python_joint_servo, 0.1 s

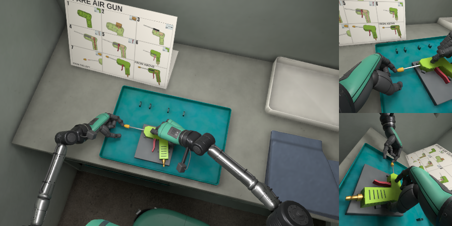R joints 60 8 -83 74 78 -31 -26, 441 211 45, 6 30 -95, 18 93 31, 42, tips 13 6 124, 15 82 125, 6 43 74, -10 40 66, -22 39 60. L joints -18 44 19 98 86 -51 -2, 419 375 38, 9 -62 -78, -99 -12 -1, 17, tips 15 -25 124, 14 -71 126, 6 -43 74, -10 -40 66, -22 -39 60. Torso joints 328. Camera 159 75 1087, 35 12 -93, 33 -94 0
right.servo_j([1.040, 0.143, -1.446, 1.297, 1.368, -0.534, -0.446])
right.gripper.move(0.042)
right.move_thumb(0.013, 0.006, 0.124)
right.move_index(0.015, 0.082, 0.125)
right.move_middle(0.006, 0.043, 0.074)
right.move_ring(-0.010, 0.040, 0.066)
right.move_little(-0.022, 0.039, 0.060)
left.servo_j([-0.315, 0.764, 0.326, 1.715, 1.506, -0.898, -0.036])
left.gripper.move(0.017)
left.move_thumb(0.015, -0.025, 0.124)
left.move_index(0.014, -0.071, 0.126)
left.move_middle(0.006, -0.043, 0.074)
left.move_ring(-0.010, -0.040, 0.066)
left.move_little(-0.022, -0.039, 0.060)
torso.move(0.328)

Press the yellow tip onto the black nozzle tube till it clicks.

right.servo_j([1.023, 0.115, -1.451, 1.253, 1.384, -0.524, -0.481])
right.gripper.move(0.029)
right.move_thumb(0.015, 0.011, 0.124)
right.move_index(0.015, 0.083, 0.125)
right.move_little(-0.021, 0.039, 0.060)
left.servo_j([-0.301, 0.761, 0.293, 1.737, 1.488, -0.891, -0.006])
left.gripper.move(0.016)
left.move_thumb(0.015, -0.026, 0.124)
left.move_index(0.015, -0.067, 0.125)
left.move_middle(0.006, -0.043, 0.073)
left.move_little(-0.021, -0.039, 0.060)
